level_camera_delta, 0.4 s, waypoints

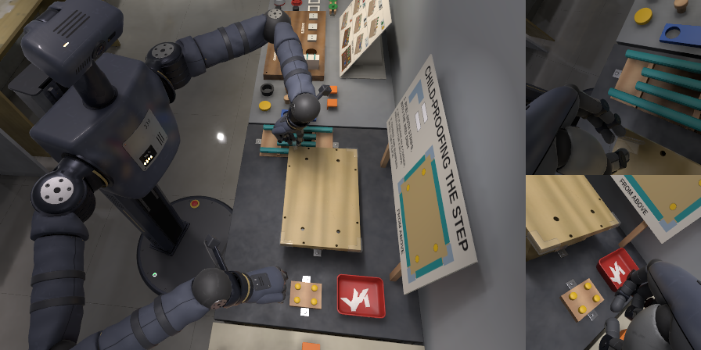R -47 833 202, 0 100 0, 95 0 31, 1, tips 17 35 106, 19 58 108, 6 44 74, -10 40 66, -22 39 60. L 39 858 658, 21 97 -12, 71 -23 -66, 12, tips 16 -33 124, 23 -60 125, 6 -60 125, -10 -43 56, -22 -42 50. Base. Camera 1035, -6 85 53, 100 7 0

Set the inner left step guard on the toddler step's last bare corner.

R500500500t500501500i500500500m500499501r499500500l500500500 L486517516496528517488t502484495i498510496m499507497r500500500l500500500 B500500500
